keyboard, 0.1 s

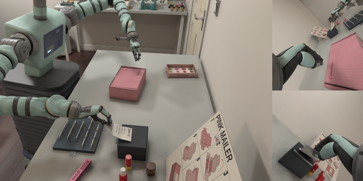R -99 594 651, 66 75 -7, 74 -67 -8, 0, tips 13 33 103, 17 42 104, 4 45 105. L 9 571 1146, 14 93 -34, -34 37 86, 0, tips 12 -34 104, 18 -42 105, 3 -41 105. Base. Camera 726, 1 56 83, 100 -1 0

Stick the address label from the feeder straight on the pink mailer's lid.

R> a6 r18 w9 index 0 -1 0
